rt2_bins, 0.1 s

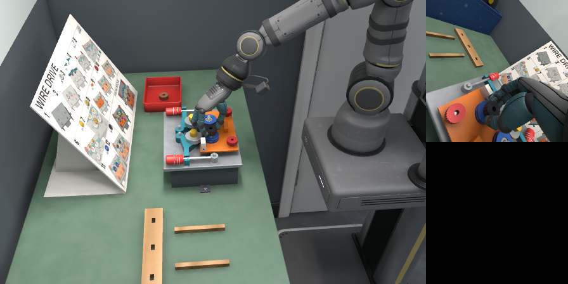R 447 44 939, -1 0 -100, 94 33 -1, 21, tips 11 23 104, 20 56 105, 4 56 105. Base. Camera 507 832 1583, -6 -75 -66, -100 8 0

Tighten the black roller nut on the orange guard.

0 128 129 128 129 128 102 236 128 128 128 128 128 128 128 128 128 128 128 128
